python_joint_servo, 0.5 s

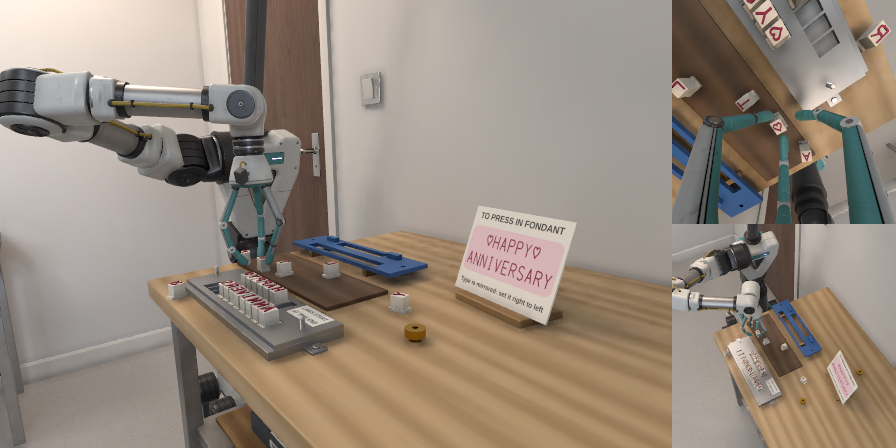R joints 139 54 -111 123 -71 85 38, 450 -163 36, -1 1 -100, -90 -44 0, 39, tips 0 -26 200, 23 13 199, -22 13 199. Torso joints 142. Camera 1302 -502 268, -84 52 -19, 53 85 -4
arm.servo_j([2.434, 0.946, -1.940, 2.140, -1.244, 1.484, 0.663])
arm.gripper.move(0.039)
arm.move_thumb(0.000, -0.026, 0.200)
arm.move_index(0.023, 0.013, 0.199)
arm.move_middle(-0.022, 0.013, 0.199)
torso.move(0.142)

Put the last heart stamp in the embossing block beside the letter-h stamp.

arm.servo_j([2.431, 0.945, -1.941, 2.143, -1.250, 1.480, 0.665])
arm.gripper.move(0.029)
arm.move_thumb(0.000, -0.021, 0.200)
arm.move_index(0.019, 0.011, 0.199)
arm.move_middle(-0.018, 0.011, 0.199)
